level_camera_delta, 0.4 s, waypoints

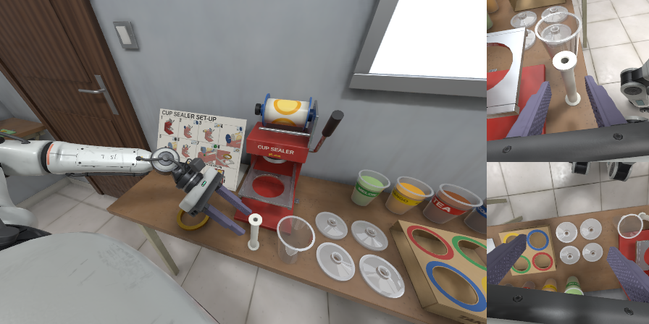R 333 85 91, 0 100 0, -83 0 56, 128. L -1 405 263, 75 62 -24, -31 1 -95, 54. Base. Head 34 37. Camera 521, 0 60 80, 100 0 0

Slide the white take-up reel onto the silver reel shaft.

R500500500 L532526489500499500490 B500500500
